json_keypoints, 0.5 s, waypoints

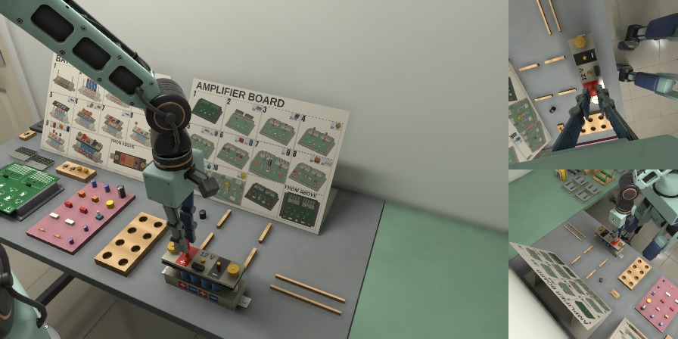R 363 98 130, 0 -1 -100, -94 -34 0, 16. Base. Camera 81 -350 675, 58 55 -59, 70 -72 2
{"arm": {"points": [363.1, 98.8, 249.8, 380.4, 104.0, 129.8, 346.5, 91.7, 129.8]}, "base": [0.0, 0.0, 0.000]}

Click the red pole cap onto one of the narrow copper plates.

{"arm": {"points": [363.8, 96.4, 244.3, 374.1, 98.6, 124.4, 355.0, 91.9, 124.3]}, "base": [-0.6, -0.3, 0.000]}
